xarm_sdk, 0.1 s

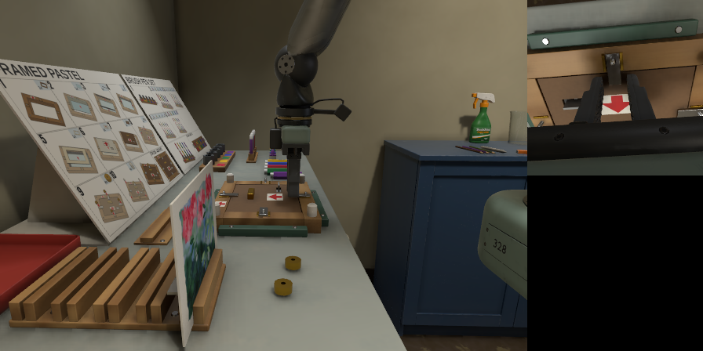R 350 -303 43, 0 0 -100, 0 100 0, 26. Base. Camera 392 326 219, 2 -97 -23, -100 -2 0
arm.set_servo_cartesian([350.5, -303.4, 43.2, -179.9, 0.1, -180.0])
arm.set_gripper_position(199)
base.move(0.0, 0.0, 0.0)

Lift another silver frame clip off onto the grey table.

arm.set_servo_cartesian([350.5, -303.4, 38.1, -179.9, 0.1, -180.0])
